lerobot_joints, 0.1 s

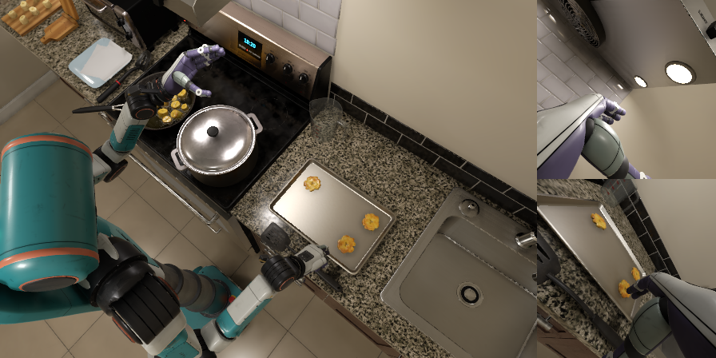R joints -17 10 17 126 6 -72 -14, 357 -361 1003, 0 -31 -95, 100 0 0, 93, tips 15 -10 122, 23 103 119, 6 105 123, -9 32 78, -18 32 71. L joints 22 26 -10 132 34 -35 86, 501 85 1459, 37 -92 10, -85 -39 -35, 93, tips 15 10 122, 21 -103 119, 4 -105 123, -13 -106 119, -28 -102 98. Torso joints 634. Camera 184 -440 2108, 26 32 -91, 64 -76 -8
{"right_j1.pos": -17.0, "right_j2.pos": 10.1, "right_j3.pos": 17.1, "right_j4.pos": 125.9, "right_j5.pos": 5.7, "right_j6.pos": -71.7, "right_j7.pos": -14.3, "right_grip.pos": 100, "right_thumb_x.pos": 15.0, "right_thumb_y.pos": -9.9, "right_thumb_z.pos": 122.0, "right_index_x.pos": 23.4, "right_index_y.pos": 103.4, "right_index_z.pos": 119.1, "right_middle_x.pos": 6.2, "right_middle_y.pos": 105.1, "right_middle_z.pos": 122.9, "right_ring_x.pos": -8.8, "right_ring_y.pos": 31.7, "right_ring_z.pos": 78.3, "right_little_x.pos": -18.5, "right_little_y.pos": 32.3, "right_little_z.pos": 70.5, "left_j1.pos": 22.1, "left_j2.pos": 26.2, "left_j3.pos": -9.7, "left_j4.pos": 131.6, "left_j5.pos": 33.5, "left_j6.pos": -34.5, "left_j7.pos": 86.2, "left_grip.pos": 100, "left_thumb_x.pos": 15.0, "left_thumb_y.pos": 9.7, "left_thumb_z.pos": 122.0, "left_index_x.pos": 21.3, "left_index_y.pos": -103.4, "left_index_z.pos": 119.1, "left_middle_x.pos": 4.0, "left_middle_y.pos": -104.9, "left_middle_z.pos": 122.9, "left_ring_x.pos": -12.6, "left_ring_y.pos": -105.6, "left_ring_z.pos": 119.4, "left_little_x.pos": -28.3, "left_little_y.pos": -101.5, "left_little_z.pos": 98.4, "t1.pos": 634.1}

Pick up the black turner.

{"right_j1.pos": -17.0, "right_j2.pos": 10.2, "right_j3.pos": 17.1, "right_j4.pos": 125.9, "right_j5.pos": 5.7, "right_j6.pos": -71.6, "right_j7.pos": -14.4, "right_grip.pos": 100, "right_thumb_x.pos": 14.8, "right_thumb_y.pos": -9.7, "right_thumb_z.pos": 122.0, "right_index_x.pos": 23.3, "right_index_y.pos": 103.4, "right_index_z.pos": 119.1, "right_middle_x.pos": 5.9, "right_middle_y.pos": 105.1, "right_middle_z.pos": 122.9, "right_ring_x.pos": -8.9, "right_ring_y.pos": 32.0, "right_ring_z.pos": 78.5, "right_little_x.pos": -18.0, "right_little_y.pos": 32.4, "right_little_z.pos": 70.6, "left_j1.pos": 22.1, "left_j2.pos": 26.2, "left_j3.pos": -9.6, "left_j4.pos": 131.7, "left_j5.pos": 33.5, "left_j6.pos": -34.5, "left_j7.pos": 86.3, "left_grip.pos": 100, "left_thumb_x.pos": 15.0, "left_thumb_y.pos": 9.7, "left_thumb_z.pos": 122.0, "left_index_x.pos": 21.3, "left_index_y.pos": -103.4, "left_index_z.pos": 119.1, "left_middle_x.pos": 4.0, "left_middle_y.pos": -104.9, "left_middle_z.pos": 122.9, "left_ring_x.pos": -12.6, "left_ring_y.pos": -105.6, "left_ring_z.pos": 119.4, "left_little_x.pos": -28.3, "left_little_y.pos": -101.5, "left_little_z.pos": 98.4, "t1.pos": 634.1}
